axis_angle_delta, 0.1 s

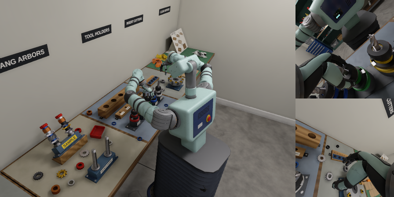R 554 -363 235, 0 0 -100, 93 -36 0, 58, tips 13 4 104, 20 74 106, 5 74 105. L 471 -78 130, 0 -1 -100, 93 38 -1, 42, tips 13 -12 105, 20 -67 105, 5 -66 105. Base. Camera -407 944 1002, 55 -64 -55, -73 -68 6

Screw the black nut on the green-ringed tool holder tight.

right position: 0.0 0.0 0.0; gripper: 5.8; thumb: -0.1 0.0 0.0; index: 0.0 0.0 0.0; middle: 0.0 0.0 0.1
left position: -0.1 0.0 0.0; rotation: 0.47 0.00 0.88 1.0; gripper: 2.7; thumb: 0.1 -1.2 -0.1; index: 0.0 0.4 0.0; middle: 0.0 0.5 -0.1
base: 0.0 0.0 0.0
